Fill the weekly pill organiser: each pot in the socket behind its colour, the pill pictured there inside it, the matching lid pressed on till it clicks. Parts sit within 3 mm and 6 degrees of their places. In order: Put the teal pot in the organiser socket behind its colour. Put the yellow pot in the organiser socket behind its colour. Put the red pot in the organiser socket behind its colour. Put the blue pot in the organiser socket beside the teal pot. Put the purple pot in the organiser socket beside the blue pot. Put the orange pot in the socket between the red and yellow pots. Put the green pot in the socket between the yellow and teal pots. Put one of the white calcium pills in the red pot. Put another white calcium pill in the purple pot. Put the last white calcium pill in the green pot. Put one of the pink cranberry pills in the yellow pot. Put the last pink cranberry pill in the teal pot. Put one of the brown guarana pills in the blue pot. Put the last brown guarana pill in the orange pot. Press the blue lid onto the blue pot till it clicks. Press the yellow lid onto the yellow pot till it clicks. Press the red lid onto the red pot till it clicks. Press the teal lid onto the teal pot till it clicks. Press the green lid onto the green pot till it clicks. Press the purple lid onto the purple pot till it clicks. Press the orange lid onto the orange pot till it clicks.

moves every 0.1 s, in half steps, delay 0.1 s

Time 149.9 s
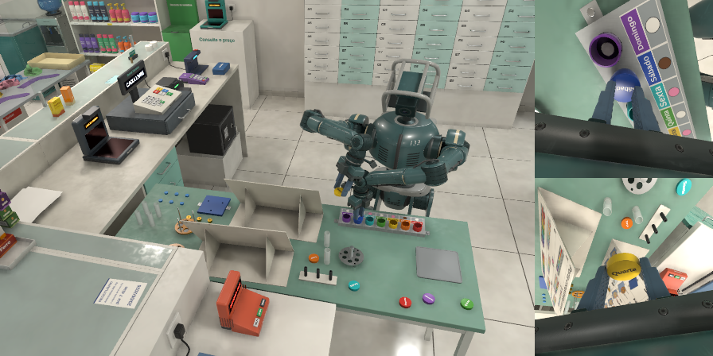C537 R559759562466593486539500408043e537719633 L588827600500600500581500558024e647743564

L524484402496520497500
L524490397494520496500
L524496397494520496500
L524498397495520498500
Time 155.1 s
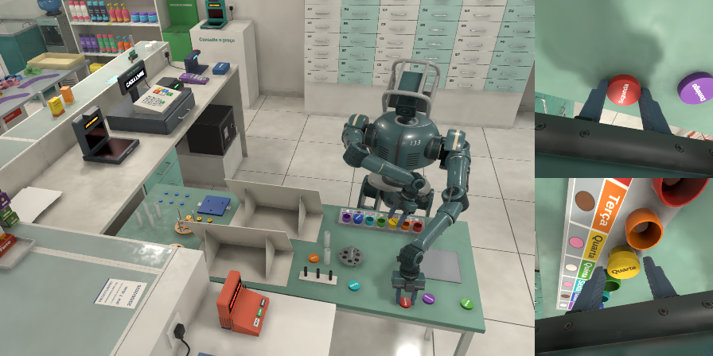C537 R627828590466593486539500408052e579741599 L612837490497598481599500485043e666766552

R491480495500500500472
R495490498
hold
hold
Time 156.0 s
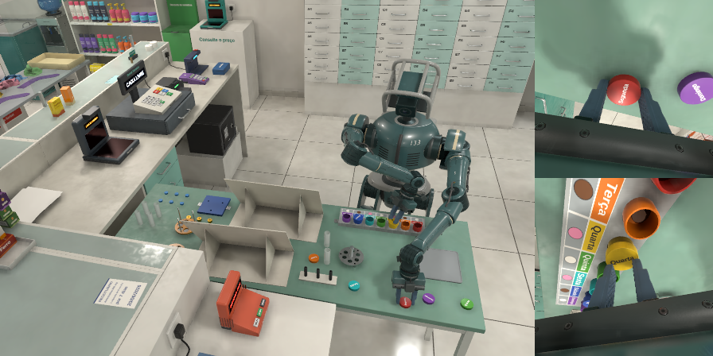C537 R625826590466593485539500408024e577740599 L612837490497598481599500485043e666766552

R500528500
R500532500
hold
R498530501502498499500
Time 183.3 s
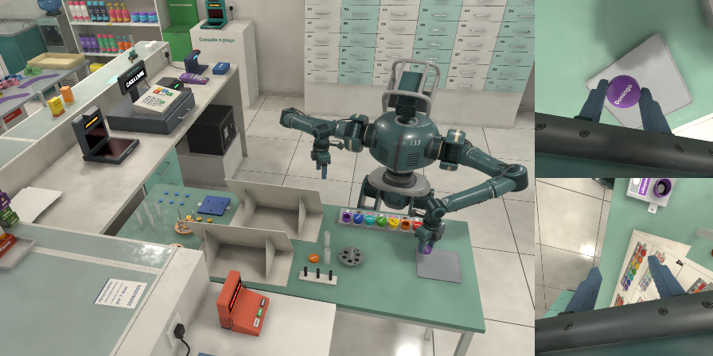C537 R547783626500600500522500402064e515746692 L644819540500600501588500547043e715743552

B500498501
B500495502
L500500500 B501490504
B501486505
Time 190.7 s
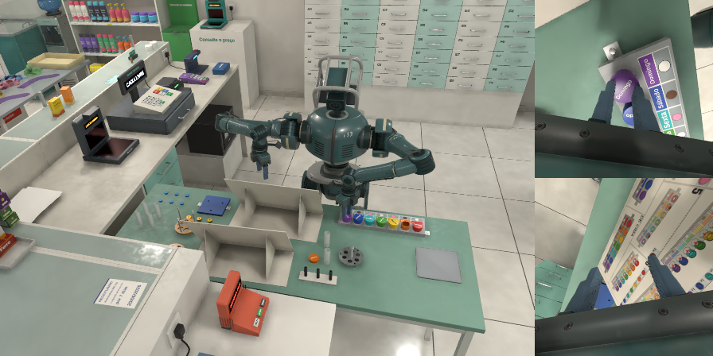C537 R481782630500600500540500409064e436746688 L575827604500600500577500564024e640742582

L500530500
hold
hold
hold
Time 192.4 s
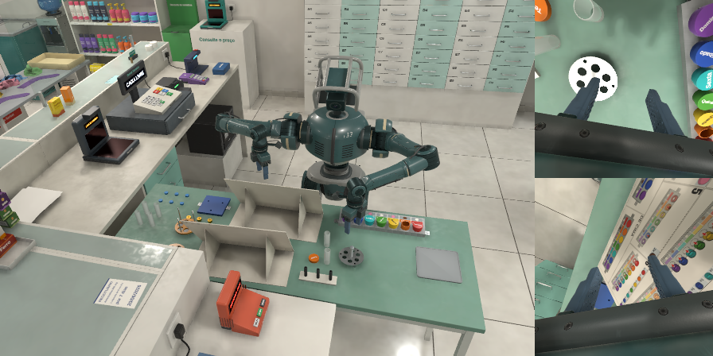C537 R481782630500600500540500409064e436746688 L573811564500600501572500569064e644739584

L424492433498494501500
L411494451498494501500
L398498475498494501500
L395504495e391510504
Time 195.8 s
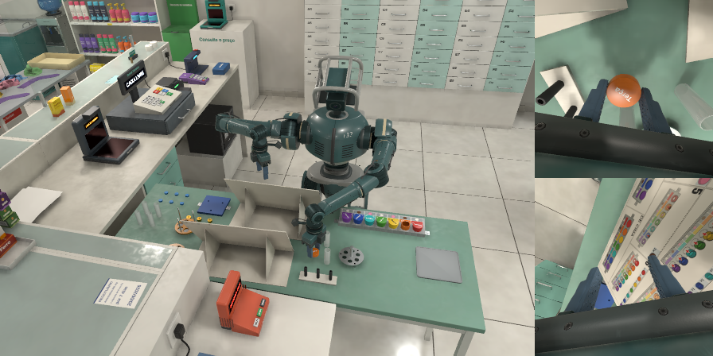C537 R481782630500600500540500409064e436746688 L533826549499600500565501576043e598755583

L550412503e556436493
L578442506
L600474509
L609500513
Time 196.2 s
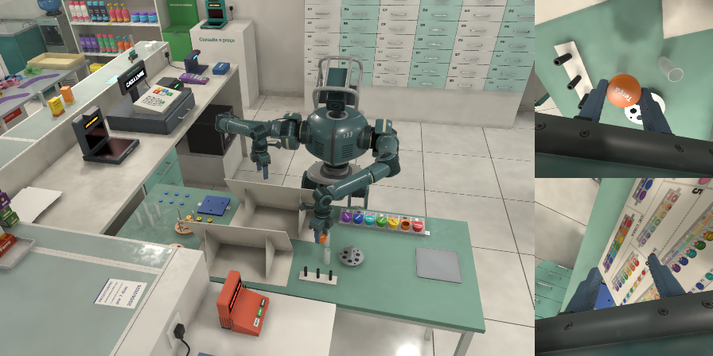C537 R481783630500600500540500409064e436746688 L542808550499600499565501576043e610742582

L610512518
L608516525
L606516532
L605514537
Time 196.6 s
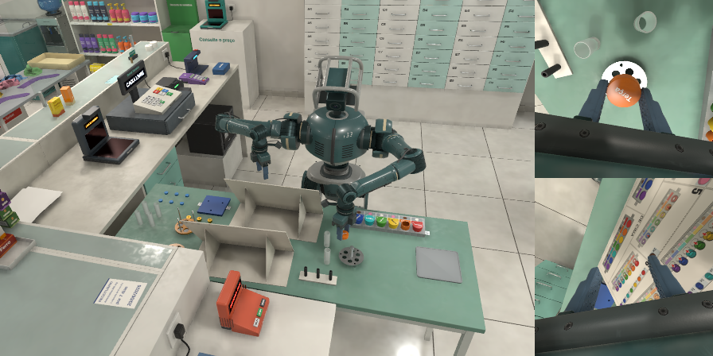C537 R481782630500600500540500409064e436746688 L565809554499600500565501576043e634740582

L604514541e599494532
L602514543
L603512545
L602512548
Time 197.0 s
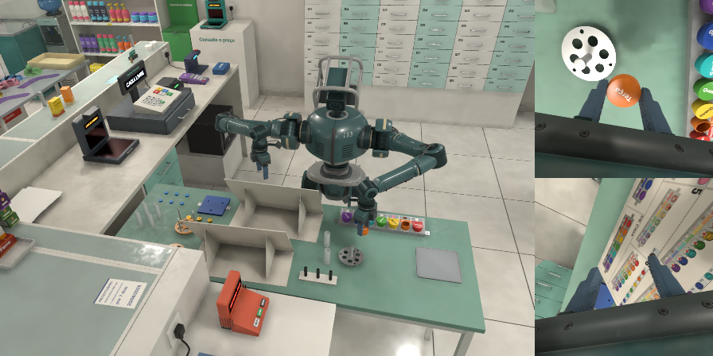C537 R481782630500600500540500409064e436746688 L587811562499600500565501576043e656739588

L600510550
L600512550
L600512550
L600516550501500498500
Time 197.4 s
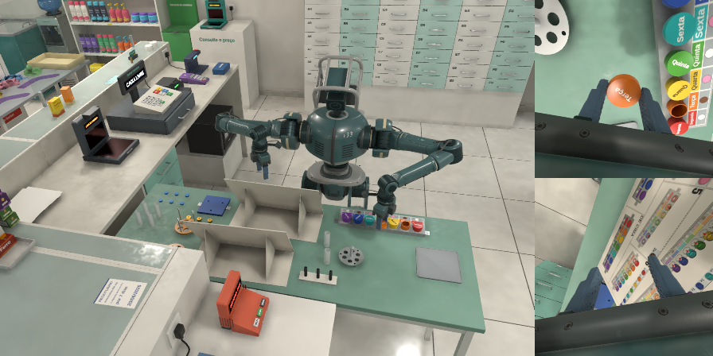C537 R481783630500600500540500409064e436746688 L608814573499600500565501576043e677744601

L598518551
L594524550
L588532545
L564540533
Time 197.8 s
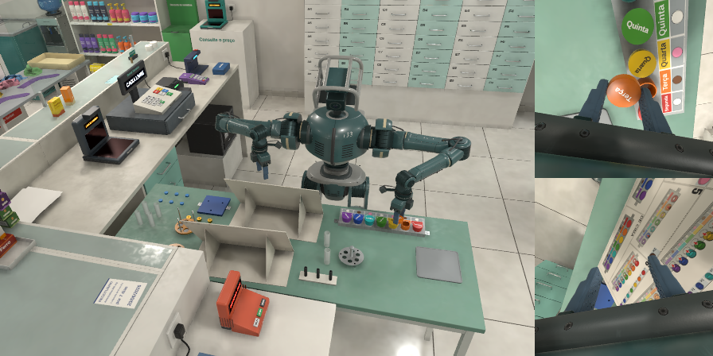C537 R481782630500600500540500409064e436746688 L629818583499600500565501576043e693754622

L536542519
L514528507
L504510501499500498500
hold
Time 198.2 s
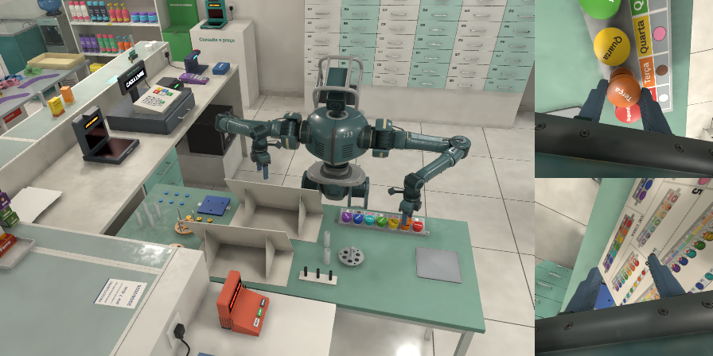C537 R481782630500600500540500409064e436746688 L638825588499600500565500576043e698760633

L500500500
L499502498
L497506497
L495512497
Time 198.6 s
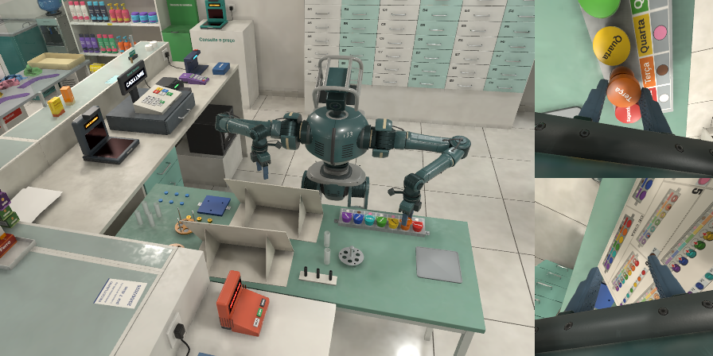C537 R481782630500600500540500409064e436746688 L638826588500600500565500576043e698760633

L495514497
L498514499
L500512500
L500508500
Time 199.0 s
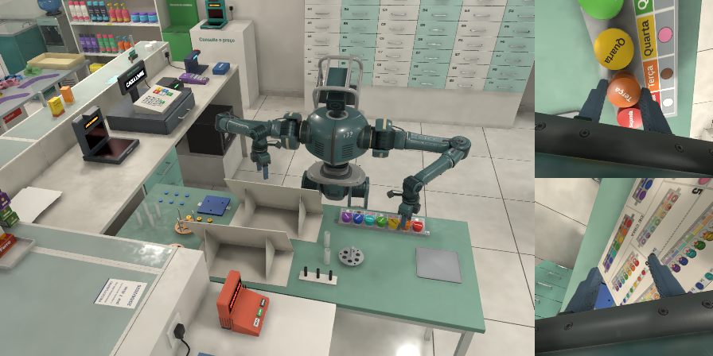C537 R481782630500600500540500409064e436746688 L637828588500600500565500576043e697760631

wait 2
L500500500
hold
L500500500500500500510
L500500500500500500509
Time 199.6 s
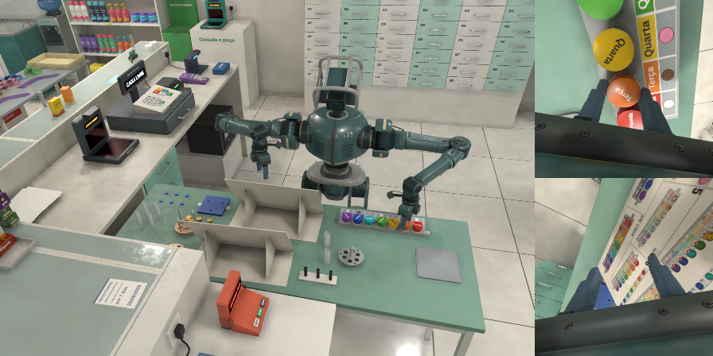C537 R481782630500600500540500409064e436746688 L637829588500600500565500576043e697760631

hold
hold
L500498500
L500488500
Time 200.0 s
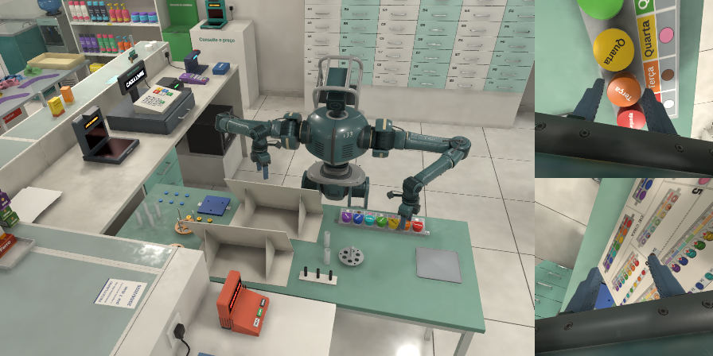C537 R481782630500600500540500409064e436746688 L637829588500600500565500576052e697760631

L499478498
L499482498
hold
hold
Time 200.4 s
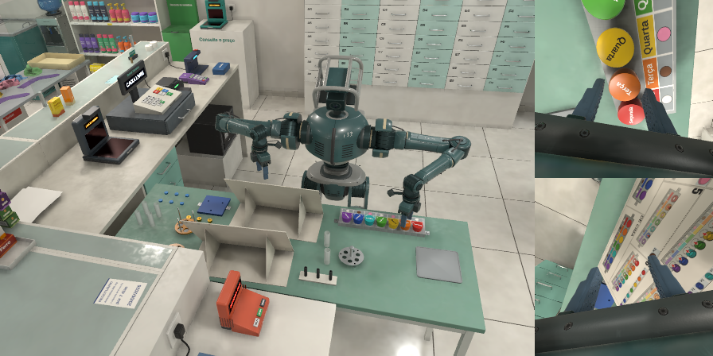C537 R481782630500600500540500409064e436746688 L637826587500600500565500576052e697759631

L500500500500500500472
hold
hold
hold
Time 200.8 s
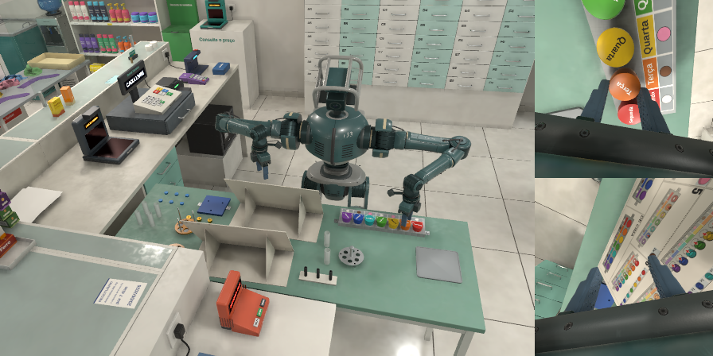C537 R481782630500600500540500409064e436746688 L637826587500600500565500576040e697759631

hold
hold
L500502500
L500508500
L500514500
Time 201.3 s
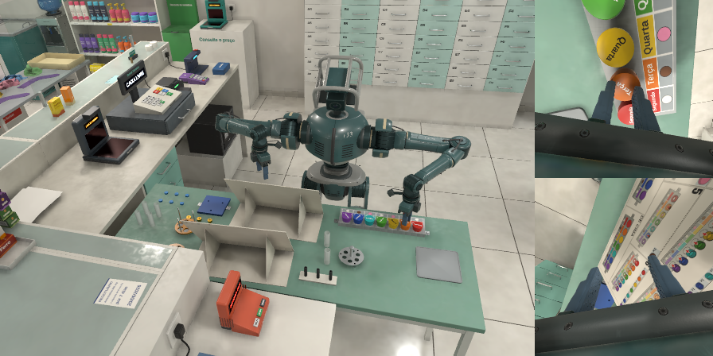C537 R481782630500600500540500409064e436746688 L637826587500600500565500576024e697759631

L500522500
L501530502
L501530502
hold
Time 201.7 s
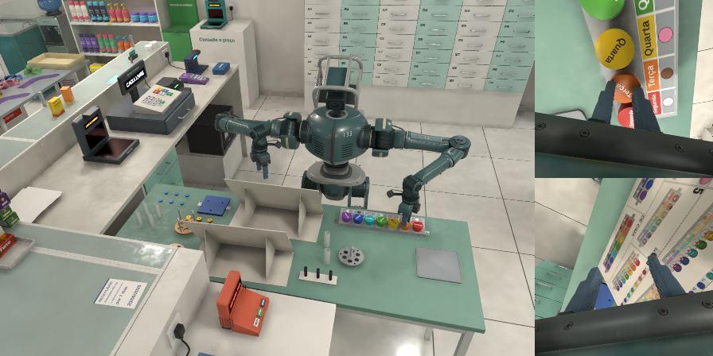C537 R481782630500600500540500409064e436746688 L637828587500600499565500576024e697759631

hold
hold
L502506499
L500482494502500501540
L492452469501506502500
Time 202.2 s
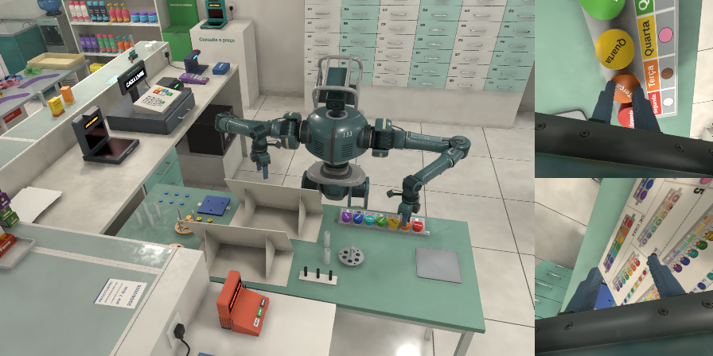C537 R480783630500600500540500409064e436746688 L637828587500600499565500576024e697760630

L483428442500512500500
L476426426500514500500
L476432417500514500500
L476434417500514500500
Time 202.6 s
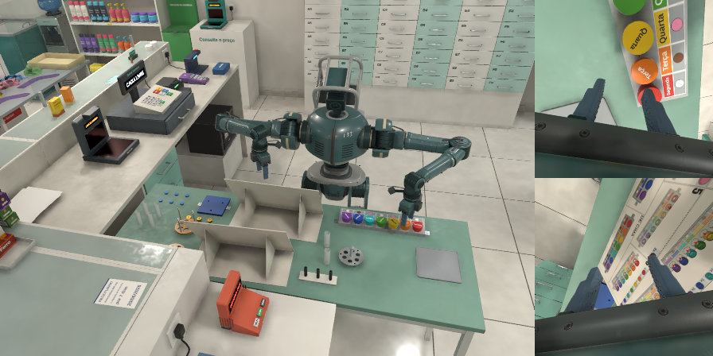C537 R481782630500600500540500409064e436746688 L635817579500600500569500572051e694755623

L476434417500516500500
L478438423500514500500
L480448433500512500500
L487470460
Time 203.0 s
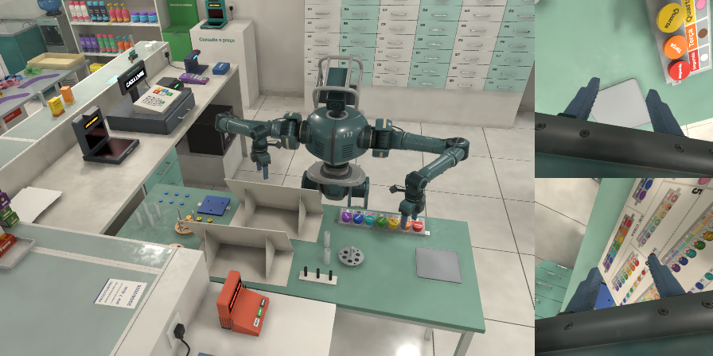C537 R481782630500600500540500409064e436746688 L630803562500600500577500564064e685747610

L496490486
L502500499
hold
hold
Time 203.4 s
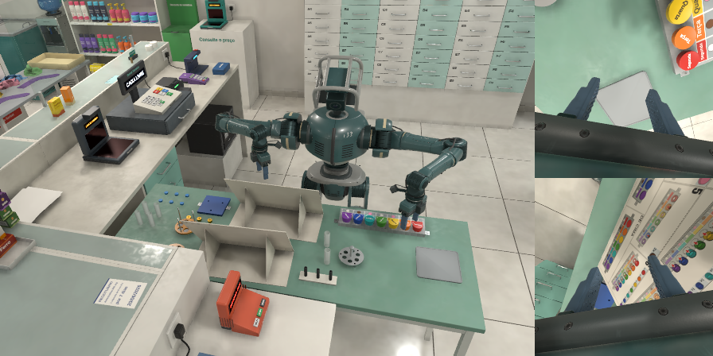C537 R481782630500600500540500409064e436746688 L628797555500600501579500561064e682745606

hold
L500500500
hold
hold
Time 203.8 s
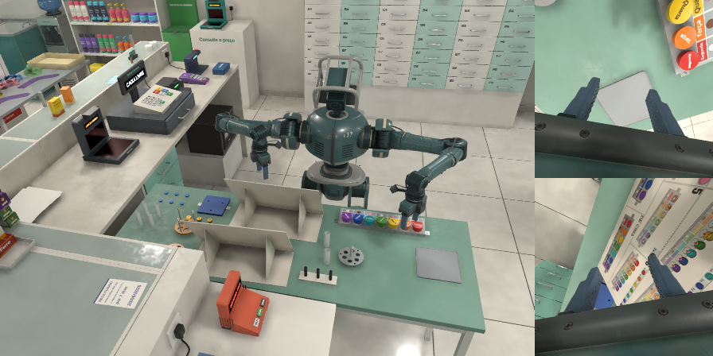C537 R481782630500600500540500409064e436746688 L628797555500600500579500561064e682745607

hold
hold
hold
hold
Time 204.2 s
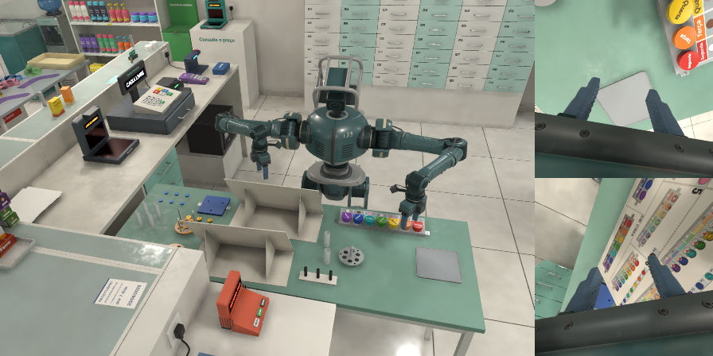C537 R481782630500600500540500409064e436746688 L628797555500600500579500561064e682745607

done
